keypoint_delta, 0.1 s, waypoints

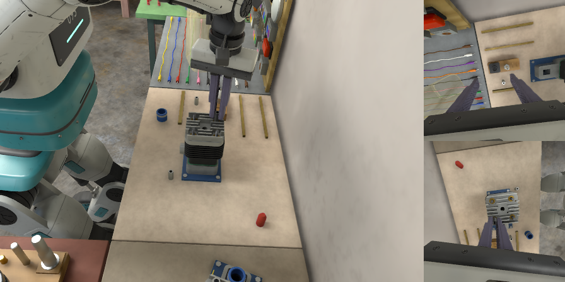R 53 482 582, 0 100 0, -96 0 27, 10. L 60 505 840, 0 100 0, -2 0 -100, 86. Base. Camera 644, 6 70 71, 100 -8 0

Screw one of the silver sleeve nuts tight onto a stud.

R500501500511500495489499506 L500500499 B500500500
